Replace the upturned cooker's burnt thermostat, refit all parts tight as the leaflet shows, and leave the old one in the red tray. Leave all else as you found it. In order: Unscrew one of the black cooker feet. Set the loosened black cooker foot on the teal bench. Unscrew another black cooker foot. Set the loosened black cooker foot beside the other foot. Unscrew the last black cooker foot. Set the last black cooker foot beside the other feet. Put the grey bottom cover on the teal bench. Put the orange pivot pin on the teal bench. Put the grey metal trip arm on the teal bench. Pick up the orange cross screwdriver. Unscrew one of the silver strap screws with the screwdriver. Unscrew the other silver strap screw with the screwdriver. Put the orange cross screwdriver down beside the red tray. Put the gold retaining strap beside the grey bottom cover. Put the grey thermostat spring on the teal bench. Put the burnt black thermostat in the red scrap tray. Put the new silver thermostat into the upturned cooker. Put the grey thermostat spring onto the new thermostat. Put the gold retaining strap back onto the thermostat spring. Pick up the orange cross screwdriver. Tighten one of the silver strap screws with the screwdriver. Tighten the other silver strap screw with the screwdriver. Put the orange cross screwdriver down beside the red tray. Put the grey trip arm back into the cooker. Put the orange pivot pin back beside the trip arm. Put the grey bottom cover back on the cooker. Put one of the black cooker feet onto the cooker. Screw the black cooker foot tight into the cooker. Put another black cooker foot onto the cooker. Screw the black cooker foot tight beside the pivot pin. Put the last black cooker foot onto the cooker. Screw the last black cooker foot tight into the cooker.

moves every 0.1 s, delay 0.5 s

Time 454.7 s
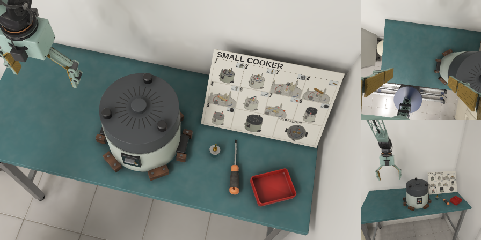C564 R400772414500600500597500474176e365607335

R512453494499538500460
R517455491499538500460
R521458490499538501460
R527463486499539501466
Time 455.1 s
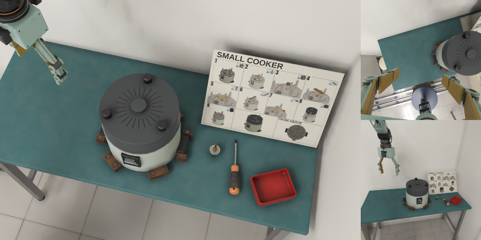C564 R401752413501600501575500434138e361601325

R532469483499539500500
R538480481499539500500
R542489479499539500500
R543502479499538500500
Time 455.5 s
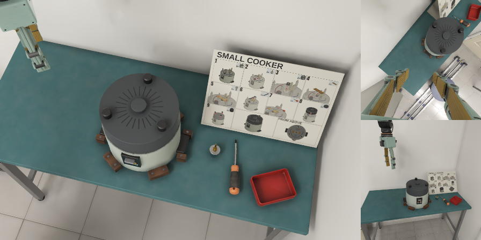C564 R406732411501600501527500404080e359596315

R541514479499538499500
R536526481499539499500
R529536485499539499500
R522543489499538498500
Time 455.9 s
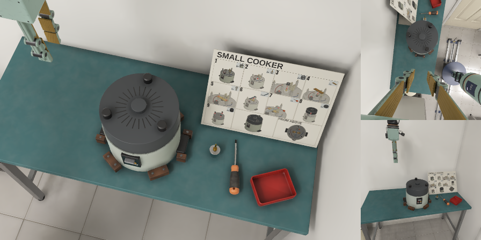C564 R419719404500600501470501405046e362594309

R516546491499538498500
R511548494500539498500
R509549496500539498500
R506549497500538498500
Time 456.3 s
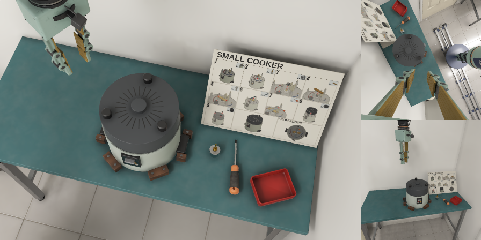C564 R436724395499600501423499436046e370596308

R504548498500536499500
R502543499501526499500
R500536499501514499500
R500520499501505499500
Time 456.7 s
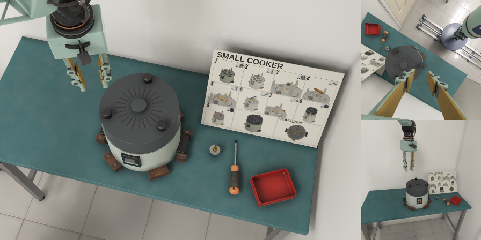C564 R443743392499600500401499489046e378600313

R499507500500501499500
R500499500500500499500
hold
hold
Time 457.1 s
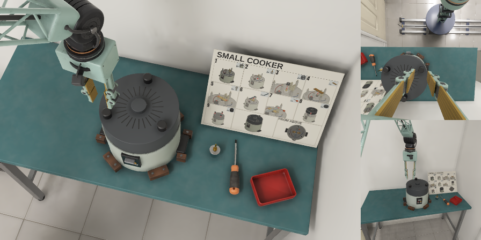C564 R445763391499600500408499538046e385606320

hold
hold
R499504501
R498509502
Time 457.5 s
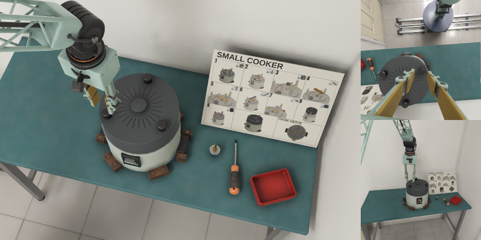C564 R445768391500600500410500543046e387608321

R498517502
R499523501
R500526501
R500526500
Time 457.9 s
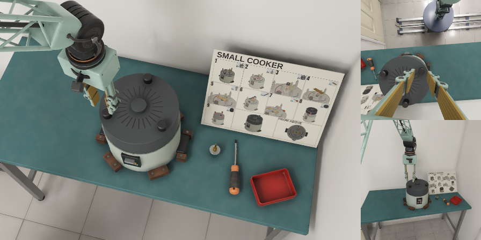C564 R445768391500600500410500543046e386607321

R500520499
R500512500
R500504500
hold
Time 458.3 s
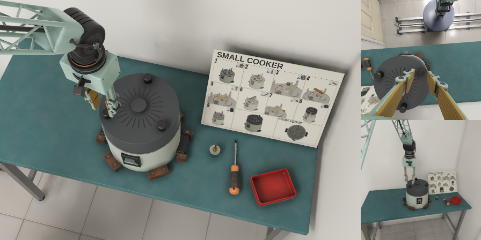C564 R445776391500600500410500543046e388610325

R500500500
R500500500500500500460
R500500500500500500460
R500500500500500500460
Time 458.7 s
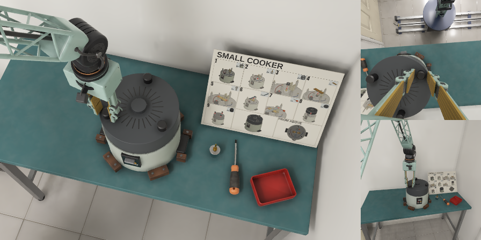C564 R445783391500600500410500543046e392614328

R500500500500500500466
hold
hold
hold
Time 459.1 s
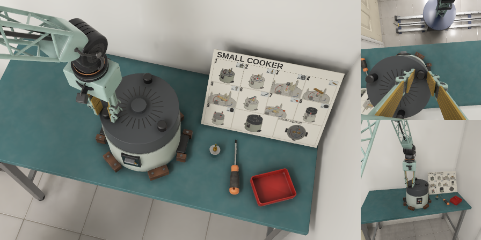C564 R445783391500600500410500543041e392614328

hold
R500500500500483500500
R500500500500466500500
R500500500500459500500
R500500500500459500500
R500500500500459500500
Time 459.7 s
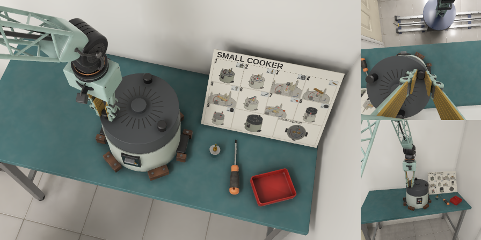C564 R445783391500600500410500543028e392614328

R500500500500460500500
R500500500500460500500
R500500500500459500500
R500500500500459500500
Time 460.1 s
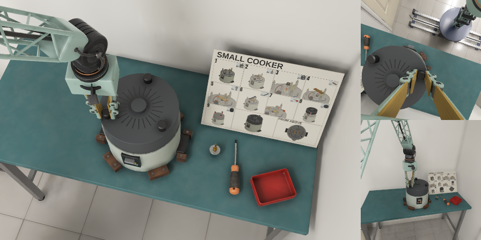C564 R445783391500600500400500497028e392614328

R500500500500460500500
R500500500500460500500
R500500500500459500500
R500500500500459500500
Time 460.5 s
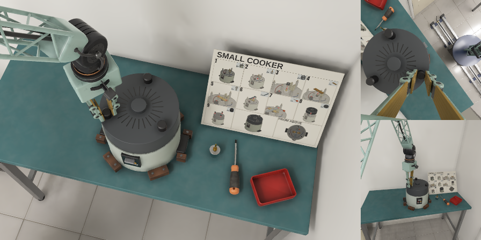C564 R445783391500600500420500440028e392614328

R500501500500459500500
R500501500500459500500
R500501500500460500500
R500501500500460500500
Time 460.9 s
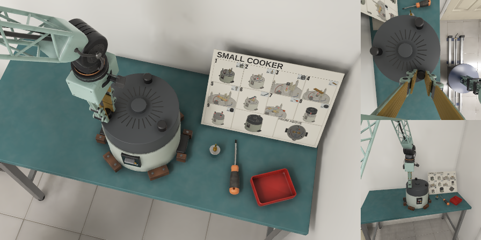C564 R445783391500600500468500405028e392614328

R500501500500459500500
R500501500500459500500
R500501500500460499500
R500501500500459499500
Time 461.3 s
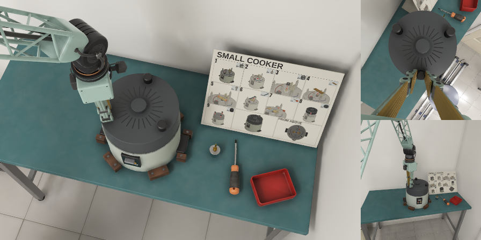C564 R445783391500600500529500404028e392614328

R500501500500459500500
R500501500500460500500
R500501500500460500500
R500501500500459500500
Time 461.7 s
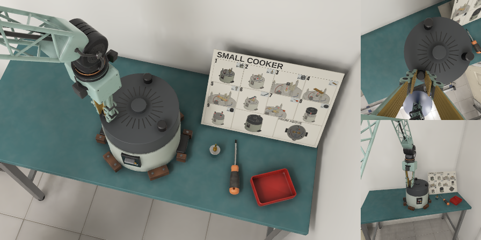C564 R445783391500600500578500438028e392614328

R500501500500459499500
R500501500500459499500
R500501500500460500500
R500501500500460499500
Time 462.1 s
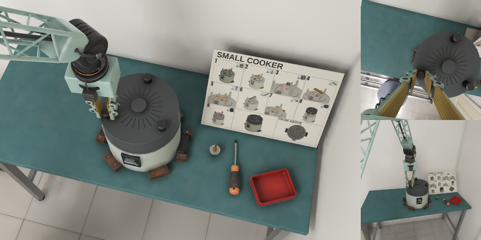C564 R445783391500600500600500493028e392614328

R500501500500459499500
R500501500500459500500
R500501500500459500500
R500501500500459500500
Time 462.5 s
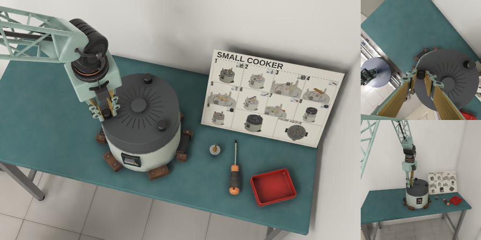C564 R445783391500600500585500552028e392614328

R500501500500459500500
R500501500500460500500
R500501500500460500500
R500501500500459500500
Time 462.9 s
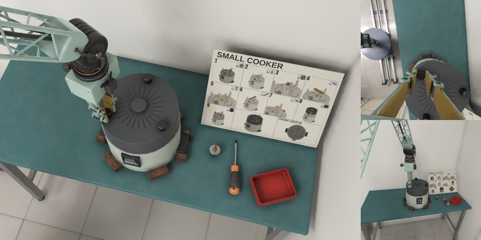C564 R445783391500600500540500591028e392614328

R500501500500464500511
R500501500500480500500
R500501500500494500500
hold
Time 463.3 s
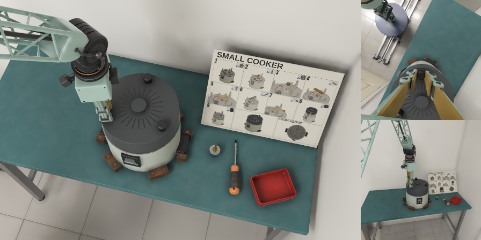C564 R445783391500600500481500598028e392614328

hold
hold
R500500500500505500500
R500500500500521500500
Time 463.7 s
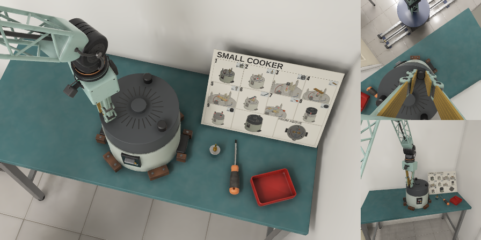C564 R445783391500600500443500582033e392614328

R500500500500535500500
R500500500500541500500
R500500500500541500500
R500500500500541500500
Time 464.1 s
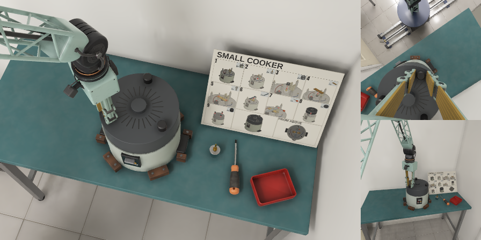C564 R445783391500600500444500583040e392614328

R500500500500541500500
R500500500500541500500
R500500500500541500500
R500500500500541500500
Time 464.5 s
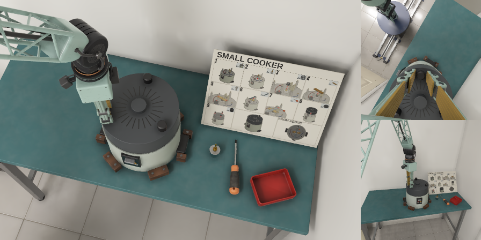C564 R445783391500600500491500600040e392614328

R500500500500541500500
R500500500500541500500
R500500500500541500500
R500500500500541500500
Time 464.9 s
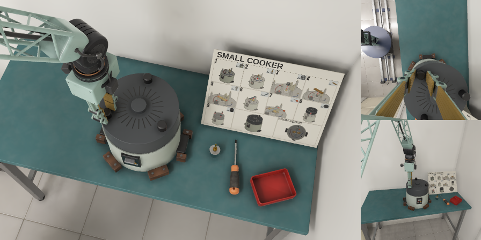C564 R445783391500600500550500587040e392614328

R500500500500541500500
R500500500500542500500
R500500500500542500500
R500500500500541500500
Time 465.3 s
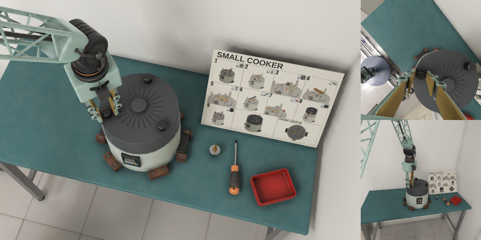C564 R445783391500600500591500542040e392614328

R500500500500541500500
R500500500500541500500
R500500500500541500500
R500500500500541500500
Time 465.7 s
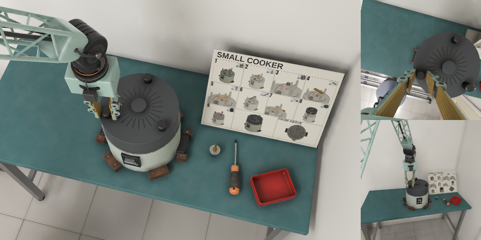C564 R445783391500600500598500481040e392614328

R500500500500541500500
R500500500500541500500
R500500500501541500500
R500500500501541500500
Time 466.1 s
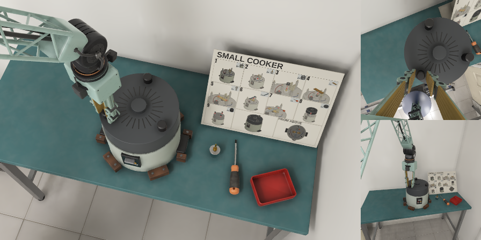C564 R445783391500600500569500428040e392614328

R500500500500541500500
R500500500500541501500
R500500500500541501500
R500500500500541500500
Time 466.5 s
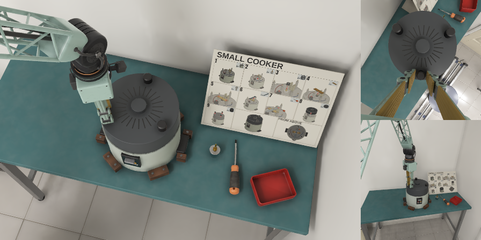C564 R445783391500600500514500401040e391614328

R499501501500532500500
R499500500500516500500
hold
hold
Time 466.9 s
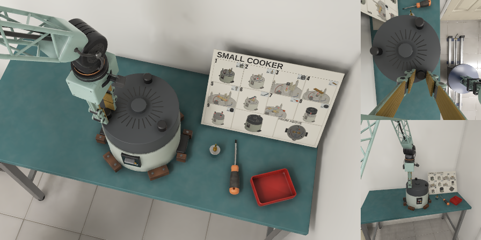C564 R445783391500600500454500411040e392614328

R500500500500499500461
hold
hold
hold
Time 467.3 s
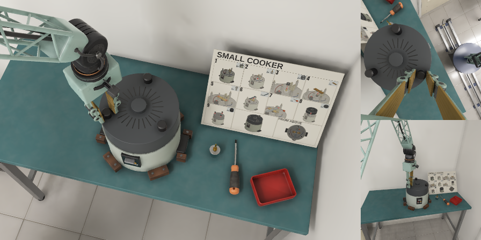C564 R445783391500600500425500434040e392614328

hold
hold
hold
hold
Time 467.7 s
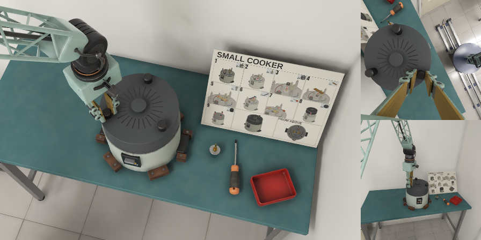C564 R445783391500600500425500434030e392614328

R500500500500483500500
R500500500500466500500
R500500500500459500500
R500500500500459500500
R500500500500459500500
R500501500500458500500
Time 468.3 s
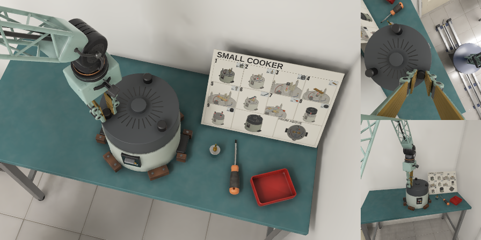C564 R445783391500600500427500432029e392614328

R500501500500458500500
R500501500500459500500
R500501500500459500500
R500501500500459500500
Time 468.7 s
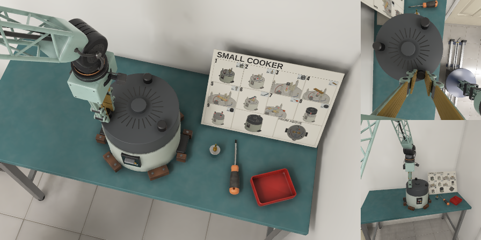C564 R445783391500600500479500402029e392614328

R500501500500459500500
R500501500500459500500
R500501500500459500500
R500501500500459500500
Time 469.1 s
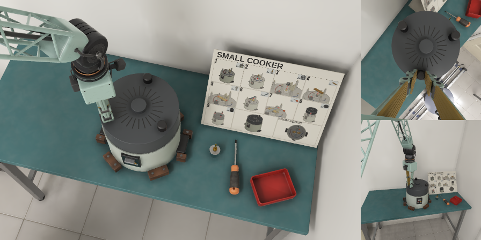C564 R445783391500600500540500408029e392614328

R500501500500459500500
R500501500500459500500
R500501500500459500500
R500501500500458500500
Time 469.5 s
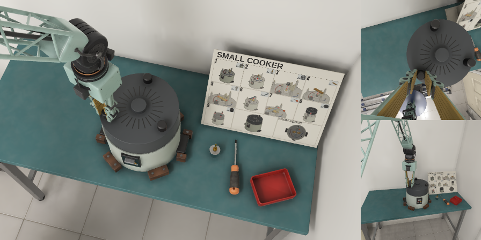C564 R445783391500600500586500448029e392614328

R500501500500458500500
R500501500500459500500
R500501500500459500500
R500501500500459500500
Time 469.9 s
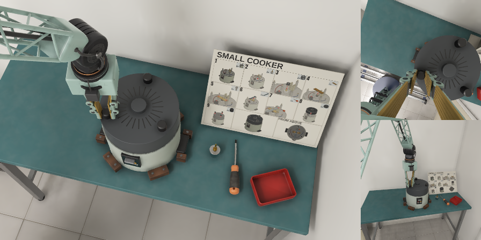C564 R445783391500600500600500507029e392614328

R500501500500459500500
R500501500500459500500
R500501500500459500500
R500501500500459500500
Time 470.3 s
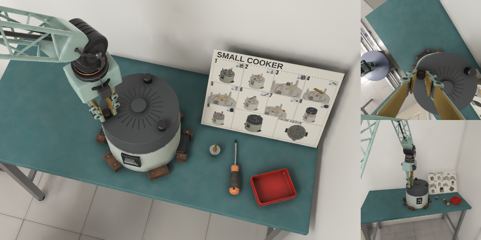C564 R445783391500600500577500564029e392614328

R500501500500459500500
R500501500500459500500
R500501500500458500500
R500501500500465500510
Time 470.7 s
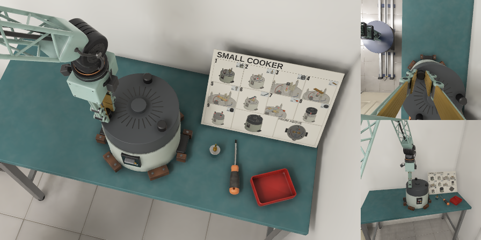C564 R445783391500600500526500597029e392614328

R500501500500481500500
hold
hold
R500500500500507500500
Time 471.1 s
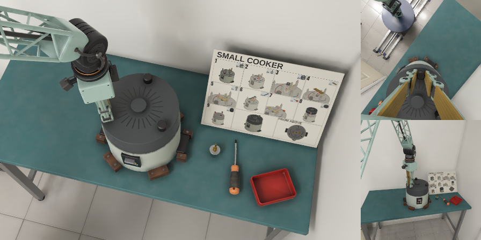C564 R445783391500600500465500594029e392614328

R500500500500522500500
R500500500500536500500
R500500500500541500500
R500500500500542500500
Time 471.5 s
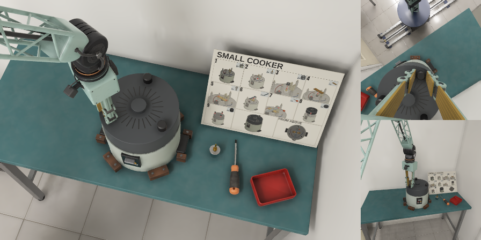C564 R445783391500600500443500582039e392614328

R500500500500541500500
R500500500500541500500
R500500500500541500500
R500500500500541500500
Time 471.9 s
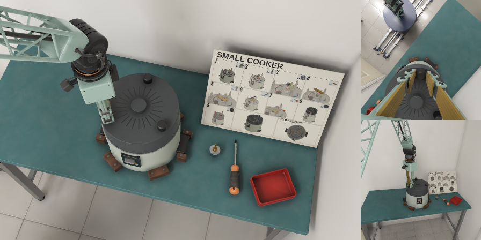C564 R445783391500600500477500597039e392614328

R500500500500541500500
R500500500500541500500
R500500500500541500500
R500500500500541500500
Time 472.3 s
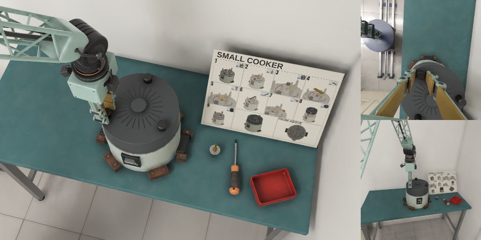C564 R445783391500600500537500593039e392614328

R500500500500542500500
R500500500500541500500
R500500500500541500500
R500500500500541500500
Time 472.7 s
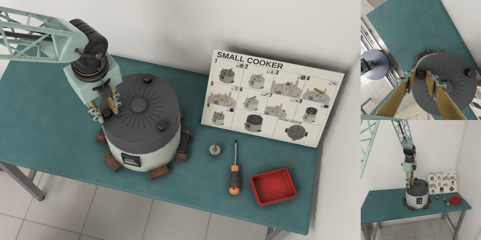C564 R445783391500600500584500554039e392614328

R500500500500541500500
R499500500500541500500
R499500500500541500500
R500500500500541500500
